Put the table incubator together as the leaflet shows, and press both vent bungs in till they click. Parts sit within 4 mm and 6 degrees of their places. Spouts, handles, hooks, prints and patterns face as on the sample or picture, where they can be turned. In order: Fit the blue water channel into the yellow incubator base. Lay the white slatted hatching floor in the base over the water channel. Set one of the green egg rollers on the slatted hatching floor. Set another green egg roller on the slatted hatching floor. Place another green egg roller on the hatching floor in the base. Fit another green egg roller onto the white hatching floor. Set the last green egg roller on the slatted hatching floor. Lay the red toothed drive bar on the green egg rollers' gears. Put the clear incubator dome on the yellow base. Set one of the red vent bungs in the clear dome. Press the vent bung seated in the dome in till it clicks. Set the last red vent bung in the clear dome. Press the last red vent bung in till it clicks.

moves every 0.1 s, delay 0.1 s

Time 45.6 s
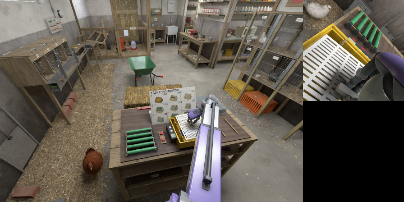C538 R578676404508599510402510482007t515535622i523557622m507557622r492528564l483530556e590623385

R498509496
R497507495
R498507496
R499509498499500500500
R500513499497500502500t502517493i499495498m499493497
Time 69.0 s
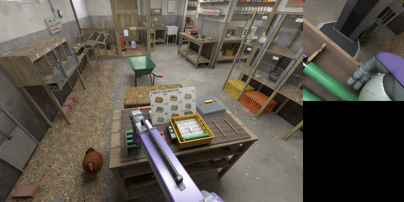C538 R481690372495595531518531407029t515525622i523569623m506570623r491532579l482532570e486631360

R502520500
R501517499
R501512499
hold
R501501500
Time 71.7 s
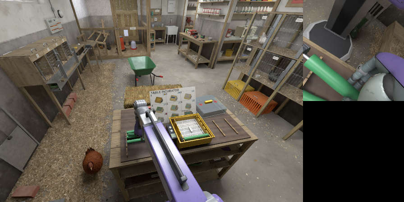C538 R487669375497595532501532405019t516532622i524566623m507565623r492528568l484530559e493615362

R521479512498519503500
R521484512497519503500
R520487511497519504500
R520490511496518504500r500500497l500501500
R520493511496518504500
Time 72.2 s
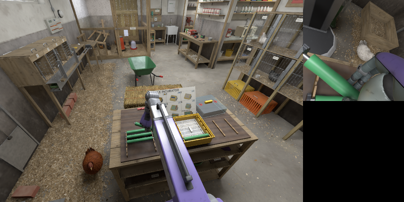C538 R497659381501596528466526410019t516532622i524566623m507565623r492528566l483531557e507607369

R520494512495518504500
R520495511495518504500
R519496511495518504500
R520497511495518505500
R520498511495517505500
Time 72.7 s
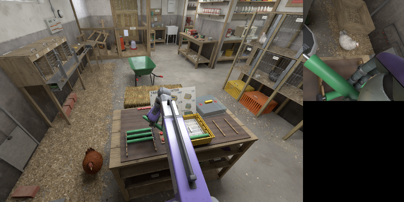C538 R507657387501598518436515424019t516532622i524566623m507565623r492528564l483531557e522606376

R520499511494517504500
R519500511494518504500
R519501511494518505500
R519501510495517505500
R520501510495517505500
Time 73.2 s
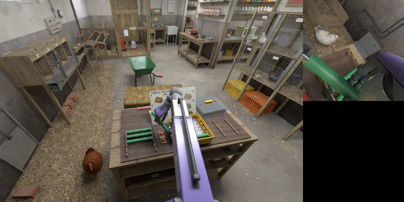C538 R517657393496600507415501448019t516532622i524566623m507565623r492528564l483531557e538609381

R520501510496518506500
R520500510498518506500
R520500510500518506500
R520501510501518506500
R520501509501518506500
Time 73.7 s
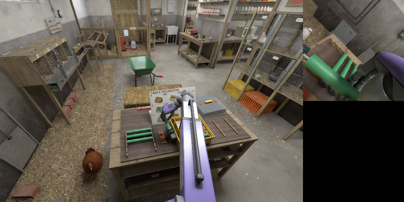C538 R527658399487599505403488479019t516532622i524566623m507565623r492528564l483531557e554612381

R520501509500518506500
R520501509500519506500
R520501509501519506500
R520501509501518506500t500519493m499486494
R520501510501518506500
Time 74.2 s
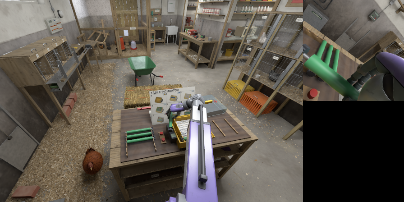C538 R537659404478597512403477512019t515532622i524566623m507565623r492528564l483531557e567616375

R520501510500518506500
R519501509500518506500
R519502509500518506500
R519502509500518506500
R519503509501518505500
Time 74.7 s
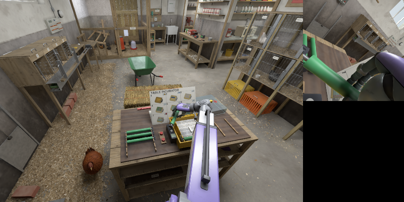C538 R547660410472594519416466543019t515531622i524566623m507565623r492528564l483531557e576621369

R519503509501518504500
R519503509501519504500
R519504510502519504500
R519505509503519504500
R519506509504519504500
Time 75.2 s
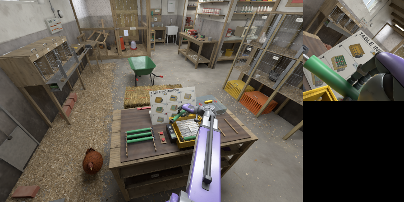C538 R558662416473591531438459567019t515531622i524566623m507565623r492528564l483531557e580626362

R518507509504519503500
R518508509505519502500
R518510509505519502500
R517513509505519501500
R516517509505518501500
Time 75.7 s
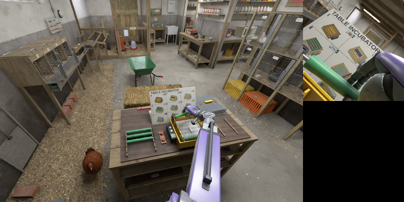C538 R568667421481587546467450580019t515531622i524566623m507565623r492528564l483531557e580633356

R514521507505515501500t502519493
R509521504503510500500
R505518502502506499500
R501510501
hold
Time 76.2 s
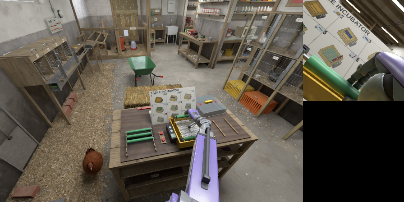C538 R574676425490584554484445582019t515531622i524566623m507565623r492528564l483531557e577643353

hold
R500499499
hold
hold
R499499499
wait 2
R499499500
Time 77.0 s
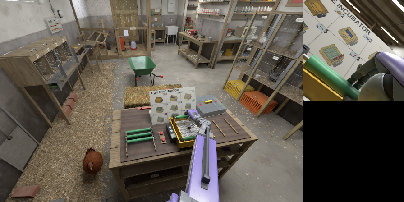C538 R573677424490584554484445582019t515531622i524566623m507565623r492528564l483531557e576644353

hold
hold
R500507499500499500500
R501515499499499499500
R501522499499499499500
R500523499
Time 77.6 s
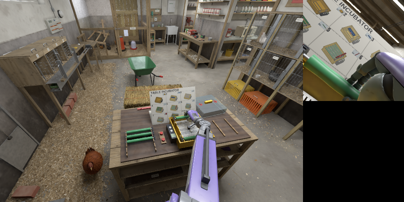C538 R573680424490584553483446582019t515531622i524566623m507565623r492528564l483531557e576647354

R500519499
R500513499
R500506500
hold
Rt501518494m499486494
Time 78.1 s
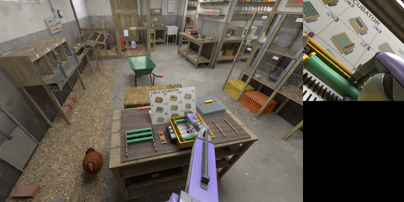C538 R573688424490584553482446582019t515531622i524566623m507565623r492528564l483531557e577653354

hold
Rt500514496i499494499m499489496
Rt500505499i500498500m499496499r500500499
R500500500t500500499i500501500m500501500r500500499
R500499500t500500499r499500500
Rt500499500i500501500m500501500r499500500
Ri500501500r500500499
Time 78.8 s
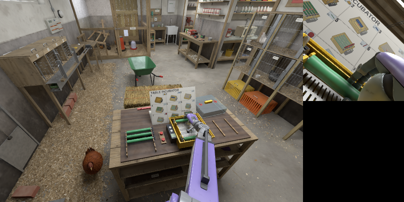C538 R573688424490584553482446582023t515529622i524567623m507567623r492528564l483531557e577653354

R500499499t500498500i500503500m500503500r501500500
R500494497498500500500i500502500
R501489495495500499500t500498500i500501500m500501500r500500501l500500501
R501487495493500498500t500498500r499500503l500499505
R500487497493499498500i500499500r499502507l500500509
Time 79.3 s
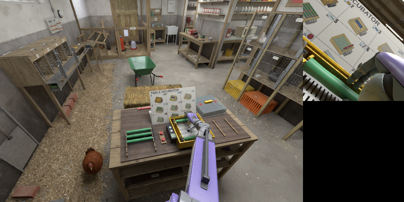C538 R574686423491587549482450585027t515527622i524569623m507569623r493528565l483531558e577650354

R497485498495497499500r499501507l500500505
R495484498497495500500l500500506
R490485496497490499500r500501503l500500505
R485487494496485499500r500501503
R482490493496482499500r500501503
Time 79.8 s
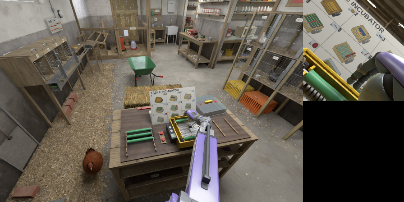C538 R570678421488591540471458586028t515526622i524569623m507569623r492530575l482531567e577641355

R481493492496481499500r500501503l500501502
R481495492496481498500l500501502
R481496492496481498500
R481497493496481498500l500501502
R480498493496481497500l500501501
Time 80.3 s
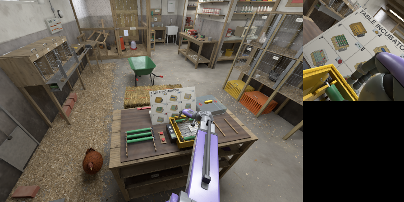C538 R561676417480594529445465576028t515526622i524569623m507569623r492531578l482532570e579635361

R480498493497480497500
R480499493497481497500
R480499493497481497500
R480499492497481496500
R480500492497480496500
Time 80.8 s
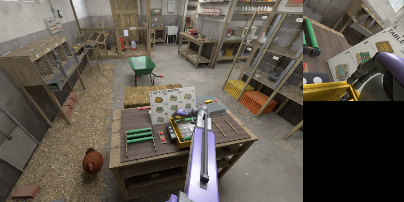C538 R549675413479597515418474551028t515526622i524569623m507569623r492531578l482532570e576632370

R479500492498481496500
R480500493498481496500
R480500492498481496500
R480500492498481496500
R480501492499481496500
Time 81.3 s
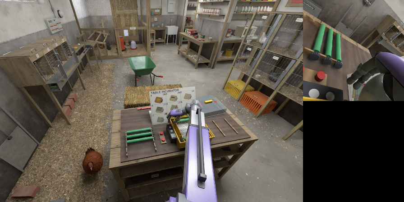C538 R539676408483598505404483520028t515526622i524569623m507569623r492531578l482532570e569629379

R479501492500481496500
R479500492500481495500
R479500492500481495500
R480501492500481496500
R480501491500481496500
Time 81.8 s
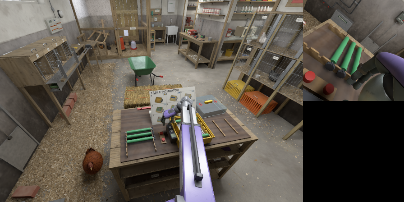C538 R529676404491600500401491489028t515526622i524569623m507569623r492531578l482532570e556627386

R480500491501481495500
R479500491502481495500
R479500491502482496500
R480501491501482496500
R480501491502481496500
